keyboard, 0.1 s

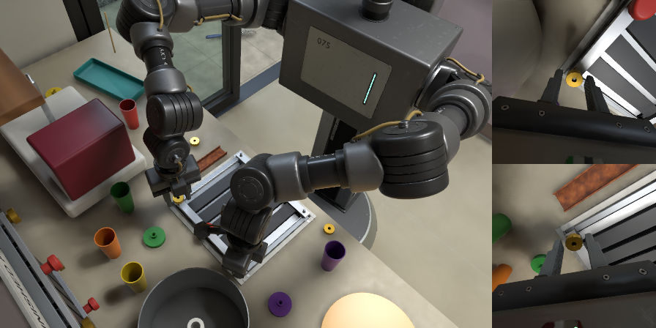R -136 842 491, 0 100 0, 90 0 43, 36. L 17 841 328, -2 100 -1, 38 2 93, 36. Base. Camera 886, 3 82 58, 100 -3 0

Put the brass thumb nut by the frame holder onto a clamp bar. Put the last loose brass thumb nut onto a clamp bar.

R> d1 r10 w2 q1 L> d3 r10 w1 q1
